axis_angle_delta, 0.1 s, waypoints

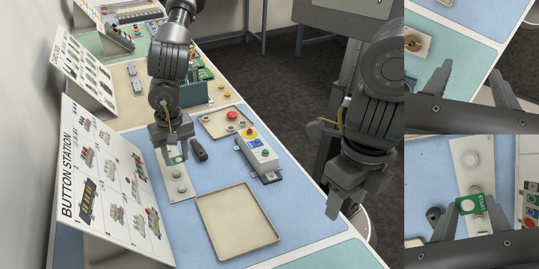R 624 -108 77, 0 0 -100, 98 -20 0, 41. L 487 292 171, 0 0 -100, -100 10 0, 56. Base. Camera 862 434 617, -41 -67 -62, -82 57 -8

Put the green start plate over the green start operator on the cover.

right position: -5.0 3.6 1.8; rotation: 0.02 0.27 0.96 1.2; gripper: 3.6
left position: -0.1 0.0 0.1; rotation: 0.00 -0.14 -0.99 0.5
base: 0.0 0.0 0.0
